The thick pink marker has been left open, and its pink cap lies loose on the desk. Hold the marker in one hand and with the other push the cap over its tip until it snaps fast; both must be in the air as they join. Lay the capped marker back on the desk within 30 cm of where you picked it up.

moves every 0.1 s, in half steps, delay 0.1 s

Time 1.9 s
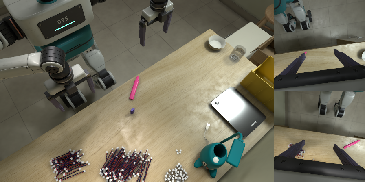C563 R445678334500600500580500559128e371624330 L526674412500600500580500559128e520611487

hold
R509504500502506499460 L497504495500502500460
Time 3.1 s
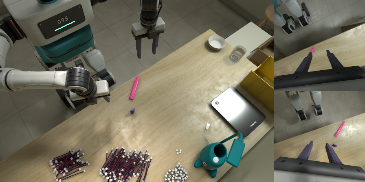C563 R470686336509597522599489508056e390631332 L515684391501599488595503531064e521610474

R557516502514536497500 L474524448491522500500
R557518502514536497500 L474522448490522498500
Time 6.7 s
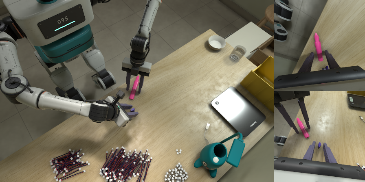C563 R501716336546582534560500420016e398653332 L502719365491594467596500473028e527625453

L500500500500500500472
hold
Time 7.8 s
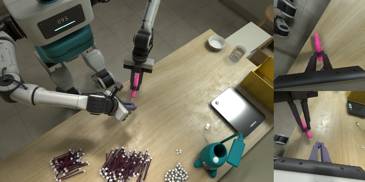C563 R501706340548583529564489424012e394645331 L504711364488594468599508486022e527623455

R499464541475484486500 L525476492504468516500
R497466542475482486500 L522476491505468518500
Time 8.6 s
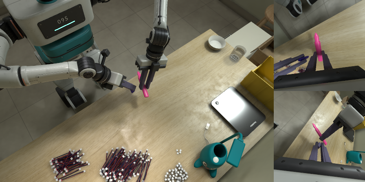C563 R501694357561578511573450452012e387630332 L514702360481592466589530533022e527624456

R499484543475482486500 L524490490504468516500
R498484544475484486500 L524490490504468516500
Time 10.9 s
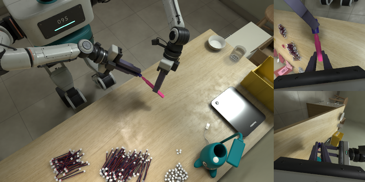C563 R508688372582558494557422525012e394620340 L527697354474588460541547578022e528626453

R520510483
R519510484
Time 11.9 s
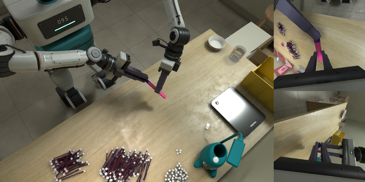C563 R516692366582558495557422526012e399623341 L530698354477588459541547578022e528626453

hold
hold
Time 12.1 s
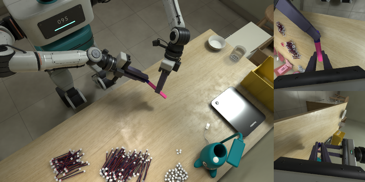C563 R516692366582558496557422526012e399623341 L530698354477588459541547578022e528626453

R506504486
R502502490499504503500
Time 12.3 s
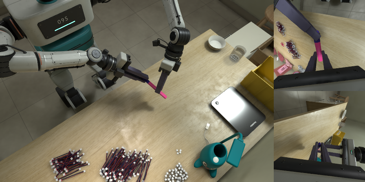C563 R516692366582558495557422526012e398623341 L530698354477588459541547578022e528626453

R495498496502502504500 L481494507
R491496500502502504500
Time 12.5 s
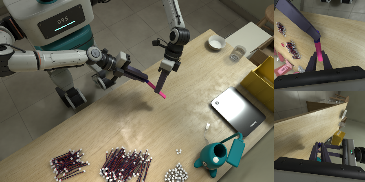C563 R515691367581559496558422525012e398621341 L529697354475588460540547578022e528626453

R492496502502502504500 L489498505502502504500
R493496504 L495498503
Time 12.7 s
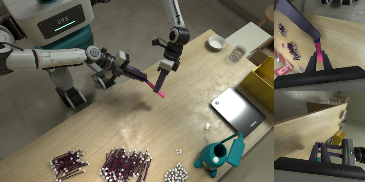C563 R514691367580559496559423525012e397620341 L528697354474588460540547578022e528626453

hold
hold
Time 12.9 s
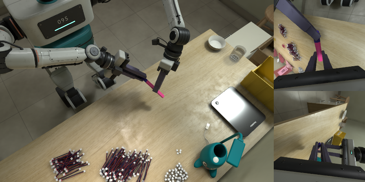C563 R514691367580560495559423525012e397620342 L527697355473588461540547578022e528626453

hold
R498500501501500502540
hold
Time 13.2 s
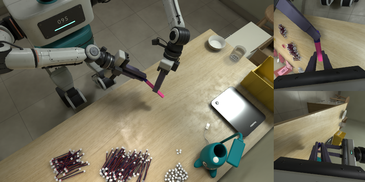C563 R514691367580560495559423524012e397620342 L527697355473588461540547578022e528626453

hold
hold
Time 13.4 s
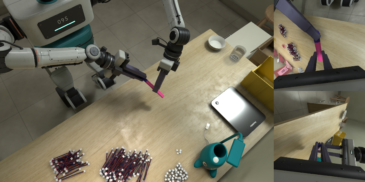C563 R514691367580560496559423524012e397620342 L527697355473588461540547579022e528626453

hold
hold
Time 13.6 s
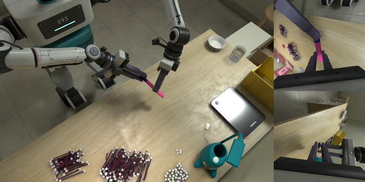C563 R514691367580560496559423524039e397620342 L528697355474588461540547578022e528626453

hold
hold
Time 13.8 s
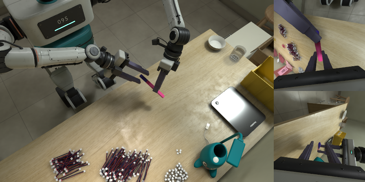C563 R514691367580560496559423524052e397619342 L528697355474588460540547578022e528626453

R496496500 L500500500
R487488500 L500502500499502498500
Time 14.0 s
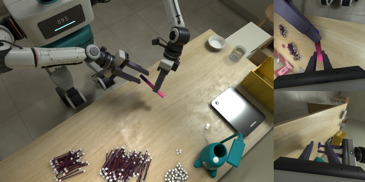C563 R513691367580560496559423524052e397619342 L528697355474588460540547578022e528626453

R472478498e472478498 L500504504499506494500
R457468495e455468496 L499510507501512488500
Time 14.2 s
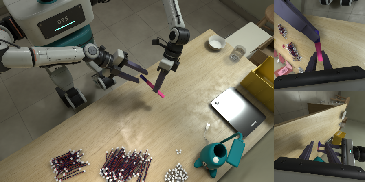C563 R510688367580560495559423524052e394617342 L528698355475588461543547577022e528626454

R447464489e443466493 L499514512501518484500
R446464478e436468494 L498518514501524479500
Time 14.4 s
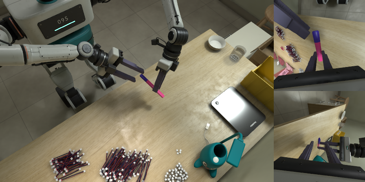C563 R505684366580560495559423524052e388613341 L527699356477590463551544574022e527625454

R454472476e444474500 L501520515499526476500
R469480482e460482500 L501520515499528476500
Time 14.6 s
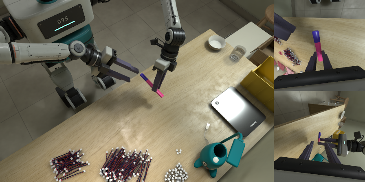C563 R499681363580560495559423524052e381611340 L527701358482592464562539568022e527624454

R484488490e480490501 L501520515501528475500
Re492494502 L499520516501526475500
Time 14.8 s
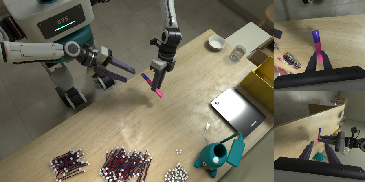C563 R497679362580560496559423524052e379609340 L528703359487593466572532561022e527623455

L498520514499526476500
L501518515500528478500
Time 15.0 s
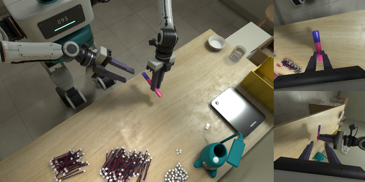C563 R497679362580560496559423524052e379609341 L527706361492594467581525553022e527622456

R500500500 L501520515502528477500
L500520513501526475500
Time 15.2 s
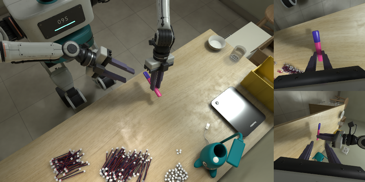C563 R497679362580560496559423524052e379609341 L528708363497595468588518544022e526622456

L500522513500526478500
L500530513501524479500
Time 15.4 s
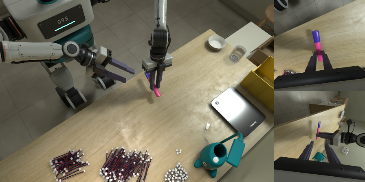C563 R497679362580560496559423524052e379609341 L528710364502595468593510535022e526621457

L499536512500518482500
L500538509498512487500
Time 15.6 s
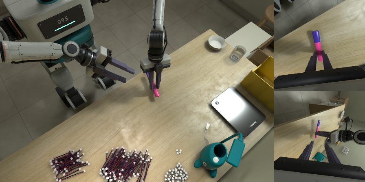C563 R497679362580560496559423524052e379609341 L528713365506594468595504529022e526621457

L501532506499508494500
L499520503
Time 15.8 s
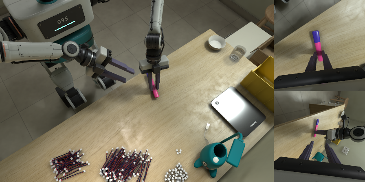C563 R497679362580560496559423524052e379609341 L528718366508594467597500525022e526621456

L500508500
L500502500
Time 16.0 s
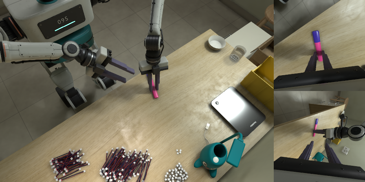C563 R497679362580560496559423524052e379609341 L527719366508594467597500525022e526621455

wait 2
L500500500500500500540
L500500500500500500540
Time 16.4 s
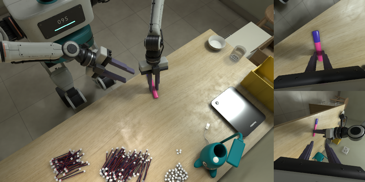C563 R497679362580560496559423524052e379609341 L527719366508594467597500525022e526621455

L500500500500500500540
L500500500500500500540
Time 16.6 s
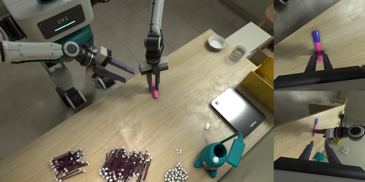C563 R497679362580560496559423524052e379609341 L527719366508594467597500525045e526621455

L500500500500500500519
hold
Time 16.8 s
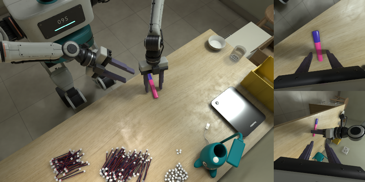C563 R497679362580560496559423524052e379609341 L527719366508594467597500525062e526621455

L500492500
L500478500
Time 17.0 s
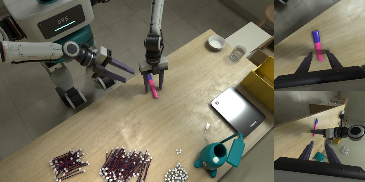C563 R497679362580560496559423524052e379609341 L527718366508594467597500525064e526621456

L499456503
L498434510
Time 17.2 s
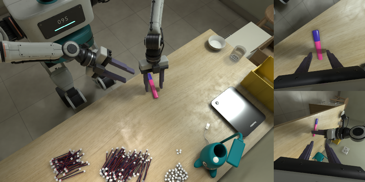C563 R497679362580560496559423524052e379609341 L527714367508594467597500525064e526620457

L494420519
L490420530
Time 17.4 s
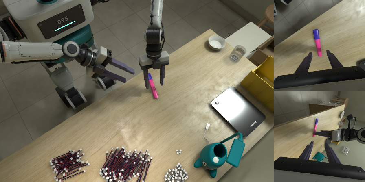C563 R497679362580560496559423524052e379609341 L527705368508594467597500525064e525617462

L491432531
L493452526
